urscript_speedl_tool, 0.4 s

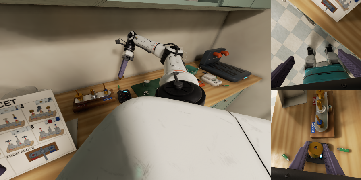R -107 325 560, -35 84 -42, -26 34 90, 40. L -231 171 -38, 0 100 0, 32 0 95, 128. Base. Head -71 39. Camera 495, 0 63 77, 100 0 0

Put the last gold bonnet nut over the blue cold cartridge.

speedl(in_tool([0.164, -0.036, 0.084, 0.15, 0.47, -0.94]), a=5) # right
rq_move(196) # right
speedl(in_tool([0.000, 0.000, 0.000, 0.00, 0.00, 0.00]), a=5) # left
rq_move(0) # left
set_base([0.000, 0.000, 0.000])
set_head([0.00, 0.00])
